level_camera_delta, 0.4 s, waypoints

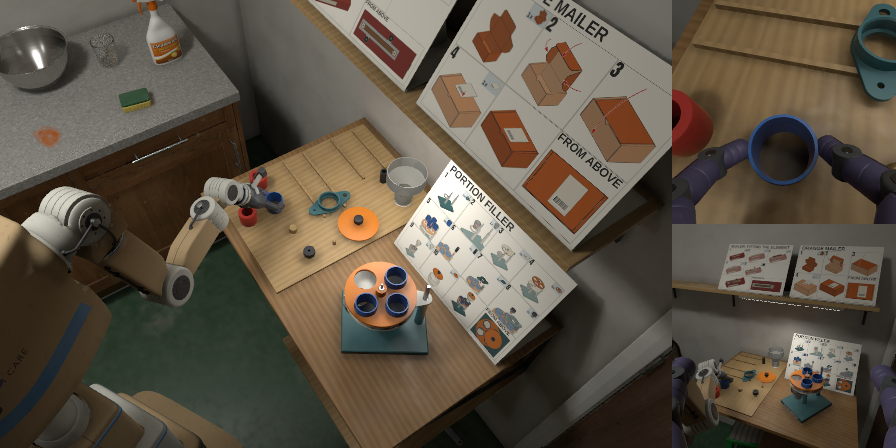R -380 685 181, 61 7 79, 79 -1 -61, 126, tips 0 -74 146, 0 74 147. L -181 1238 948, 43 77 48, 74 0 -67, 48, tips 0 32 146, 0 -33 146. Base. Camera 1289, 0 82 57, 100 0 0

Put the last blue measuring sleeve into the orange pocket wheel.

R500500500500500500500 L500494500500500500481t500472490i500541484
